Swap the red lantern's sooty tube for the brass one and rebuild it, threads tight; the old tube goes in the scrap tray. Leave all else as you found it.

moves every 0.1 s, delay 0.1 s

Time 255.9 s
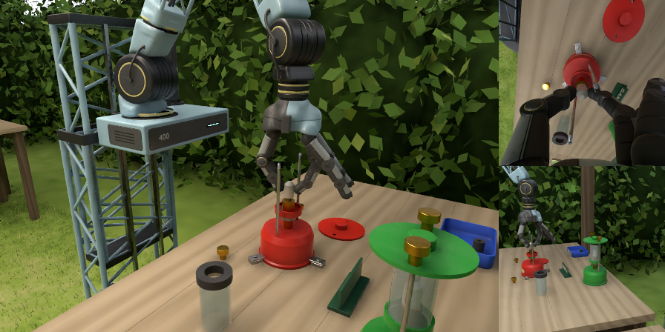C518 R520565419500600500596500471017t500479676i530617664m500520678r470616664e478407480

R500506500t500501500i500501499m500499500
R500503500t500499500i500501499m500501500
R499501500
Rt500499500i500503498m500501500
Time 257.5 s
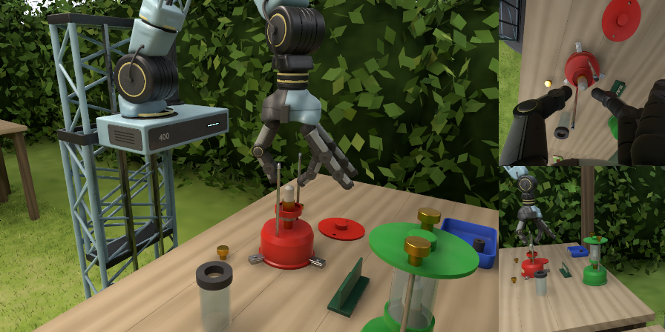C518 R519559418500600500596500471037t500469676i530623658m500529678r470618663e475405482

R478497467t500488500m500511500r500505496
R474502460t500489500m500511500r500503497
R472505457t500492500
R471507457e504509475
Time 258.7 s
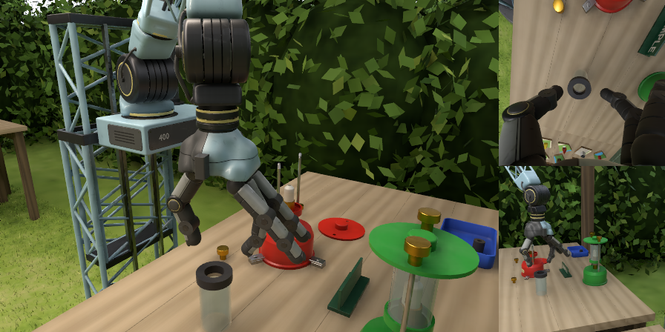C518 R487569370500600500596500471068t500453676i530623658m500545678r470625657e474417449

R497511496
R499508499
R500504500
hold
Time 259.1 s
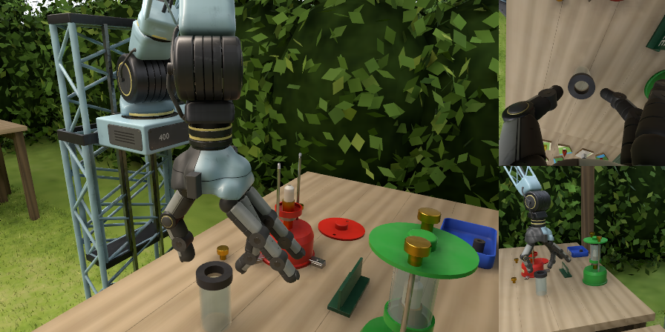C518 R485575367500600500596500471068t500453676i530623658m500545678r470625657e474420444

R500500500
R500500500
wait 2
R500506500500500499500e503503497
R499514500
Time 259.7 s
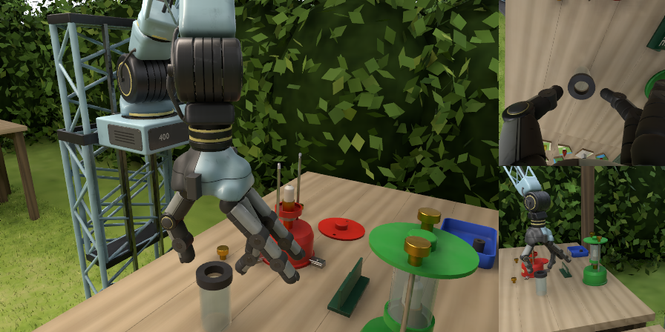C518 R485575367500600500596500471068t500453676i530623658m500545678r470625657e474420444

R500521500
R500524500
R500520500
R499515500t500502500m500498500
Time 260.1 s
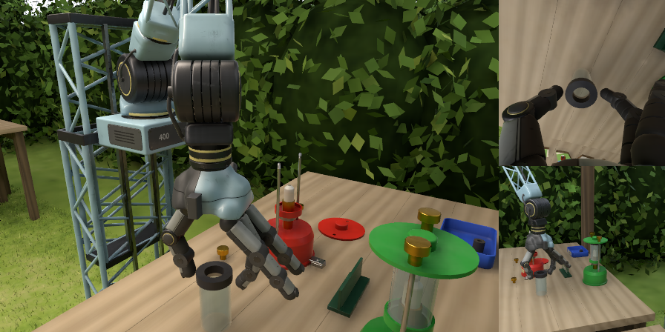C518 R485582367500600500596500471068t500453676i530623658m500545678r470625657e476424439

R500510501t500505500m500495500
R500506501
R500503500t500505500m500495500
Rt500505500m500495500
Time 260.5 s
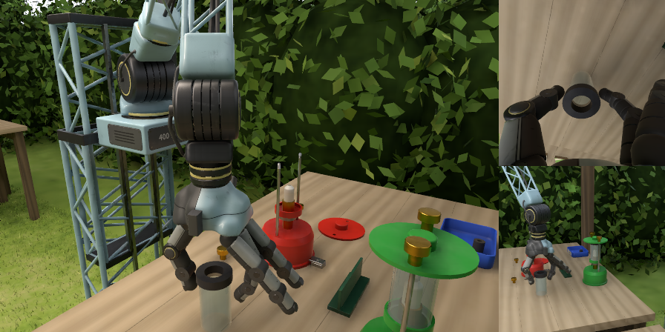C518 R485588367500600500596500471062t500456676i530623658m500541678r470625657e477427437

Rt500505500m500495500
Rt500505500m500495500
Rt500505500m500495500
Rt500505500m500495500
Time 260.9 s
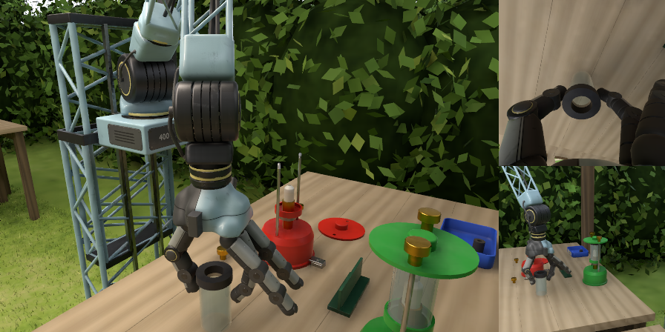C518 R485589367500600500596500471051t500461676i530623658m500536678r470625657e477427436

Rt500501500m500499500
Rt500504499i500500499m500493498r500498502
R500498500t500508498i500497503m500487497r500493506
R500489500t500512497i500493506m500481495r500493506
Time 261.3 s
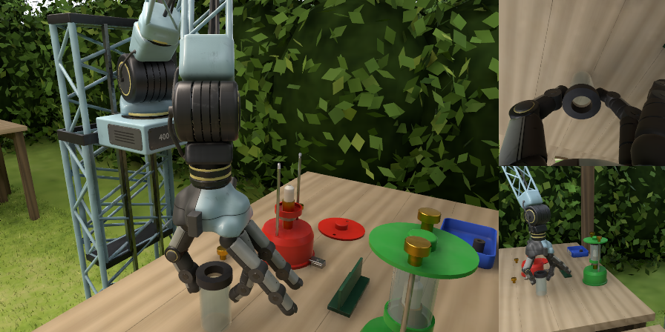C518 R485589367500600500596500471047t500463676i530623659m500534678r470625657e477427436

R501476501i500492506m500483495r500492506
R503462505t500513497i500492506m500482495r500492506
R506453509i500493505r500492506
R509449513i500493505r500492505
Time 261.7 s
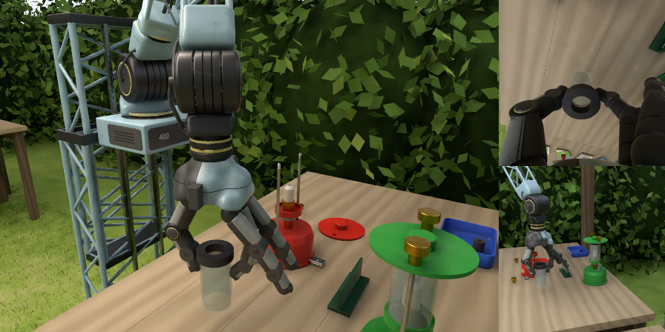C518 R486576368501600500596499471044t500464676i530612667m500532678r470614666e475422442

R512449518i500494504r500492505e492476539
R515451522r500492505
R517453526i500499501r500492505
R519455528i500499501r500493504
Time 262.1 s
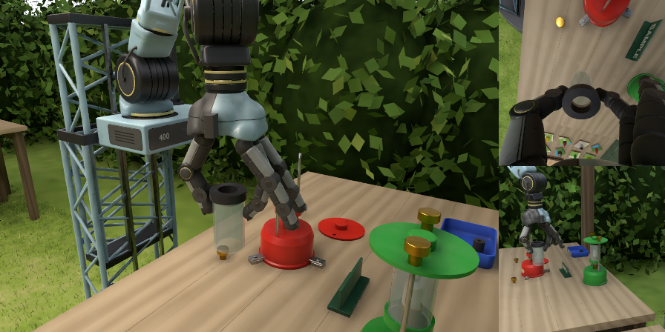C518 R491555377501600499596499471044t500464676i530606672m500532678r470604672e470410459

R521458531
R523461534i500501499
R524464536
R525467537
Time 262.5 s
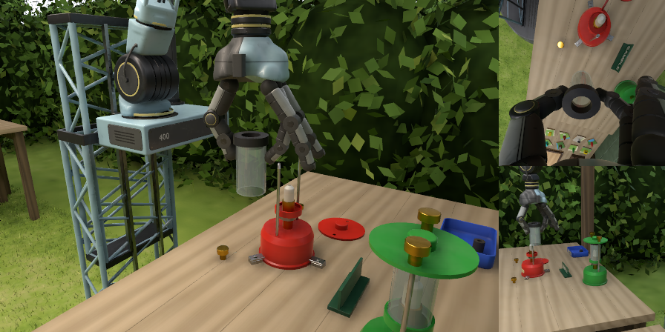C518 R499539389501600499596499471044t500464676i530605672m500532678r470599675e462402476

R526470539r500498500
R528475541
R527482541r500498501
R524494536
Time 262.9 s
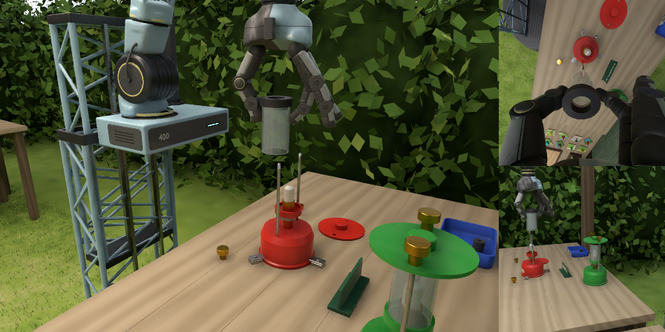C518 R512525408501600499596499470044t500464676i530603674m500532678r470596675e453397488

R520507529
R513522518
R506535509
R502546503
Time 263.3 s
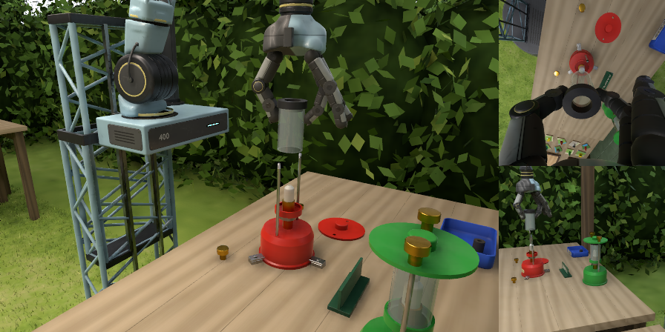C518 R519528419501600499596499471044t500465676i530603674m500532678r470596676e453397491

R500550500
R499545500e530512488
R499536500
R500524501
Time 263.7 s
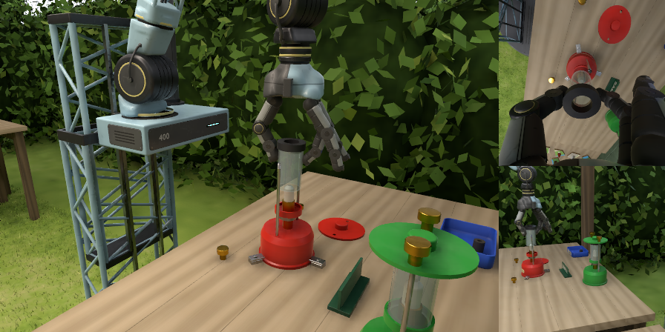C518 R520551420500600500596500471044t500465676i530602674m500532678r470596676e466401485

R499515500
R499508500
R500504500500500500500
R500502500
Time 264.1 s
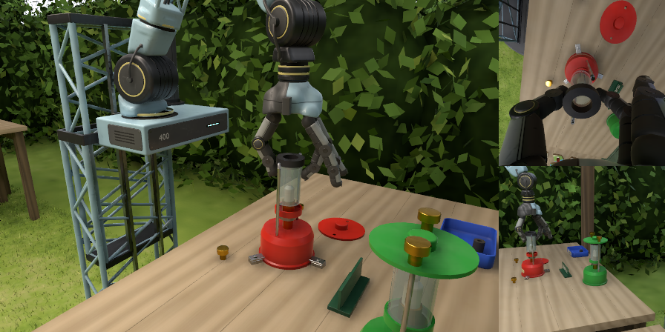C518 R520557420501600500596499471044t500465676i530602674m500532678r470596676e471404483

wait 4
R500499500
hold
hold
R501501499
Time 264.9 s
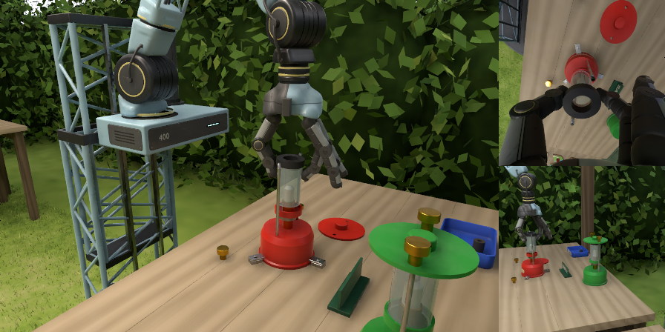C518 R520557420501600500596499471044t500465676i530602674m500532678r470596676e471404482

R501502498
R500504498
R500504499
R500504500
